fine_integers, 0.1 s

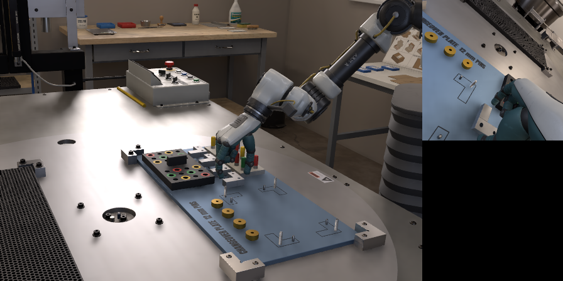R 467 -484 45, 0 0 -100, 74 -67 0, 36, tips 15 11 125, 15 82 125, 6 43 75, -10 40 66, -21 39 60. Base. Camera 1587 -125 533, -88 -33 -33, -36 93 4
46704,-48417,4483,-28742,-12683,-12,3608,1528,1142,12460,1535,8159,12516,627,4341,7450,-967,4015,6619,-2112,3936,5990,0,0,0

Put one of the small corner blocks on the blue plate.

46766,-48301,3007,-28746,-12687,-5,3622,1533,1129,12459,1538,8178,12517,602,4340,7397,-969,4016,6621,-2092,3937,6003,-9,-9,4
